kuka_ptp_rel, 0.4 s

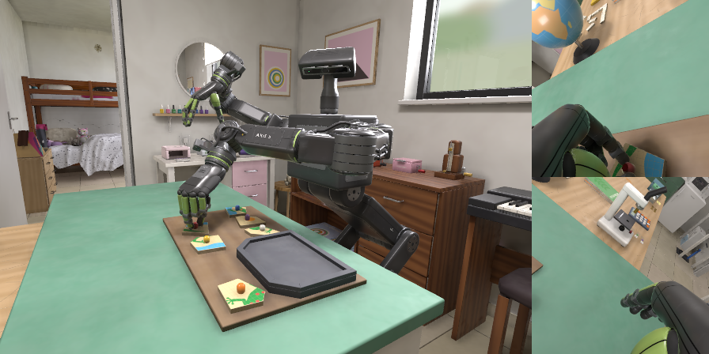R joints 123 46 -79 114 -90 98 -112, 418 -158 1054, 0 0 -100, 100 0 0, 96, tips 15 -12 123, 21 106 124, 4 106 125, -13 107 122, -28 104 102. L joints 91 34 -87 98 54 -89 84, 565 150 833, 1 -1 -100, -93 -36 0, 1, tips 15 -35 124, 16 -58 126, 6 -44 71, -10 -40 63, -21 -39 56. Torso joints 250. Camera 777 807 1083, -51 -83 -20, -85 52 1

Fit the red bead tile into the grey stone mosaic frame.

R: PTP_REL {A1 0.06, A2 -0.03, A3 0.03, A4 0.05, A5 0.04, A6 0.05, A7 0.07}
L: PTP_REL {A1 1.41, A2 2.69, A3 1.47, A4 1.83, A5 1.97, A6 0.24, A7 -3.85}
L: GRIP(0.0)
L: SET_middle({middle_x 0.1, middle_y -0.2, middle_z -3.4})
L: SET_ring({ring_x 0.1, ring_y -0.8, ring_z -2.4})
L: SET_little({little_x -0.5, little_y -1.1, little_z -1.1})
